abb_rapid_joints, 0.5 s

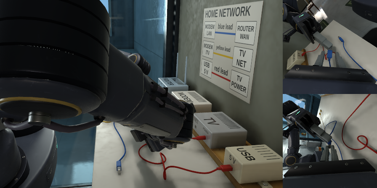R joints 45 51 50 109 7 45 141, 408 -57 91, -12 89 -45, 42 -36 -83, 7. L joints 39 71 72 105 -45 47 81, 425 -23 91, -13 -78 -61, -63 54 -56, 35. Torso joints 463. Base. Camera 275 -657 372, 22 93 -28, 97 -23 0
T_ROB_R: MoveAbsJ [45.3,51.3,49.6,109.3,7.5,44.9,141.4], vmax, fine, tool0;
T_ROB_R: g_MoveTo 6.8;
T_ROB_L: MoveAbsJ [38.8,70.7,71.9,105.4,-45.1,47.3,81.4], vmax, fine, tool0;
T_ROB_L: g_MoveTo 34.6;
Set_torso [463.1];
Set_base [0.0,0.0,0.0];

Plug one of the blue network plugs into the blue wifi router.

T_ROB_R: MoveAbsJ [45.2,51.3,49.7,109.2,7.5,44.9,141.4], vmax, fine, tool0;
T_ROB_R: g_MoveTo 21.8;
T_ROB_L: MoveAbsJ [38.8,70.5,71.7,105.7,-45.5,46.6,81.5], vmax, fine, tool0;
T_ROB_L: g_MoveTo 0.0;
Set_base [0.0,-0.1,0.0];
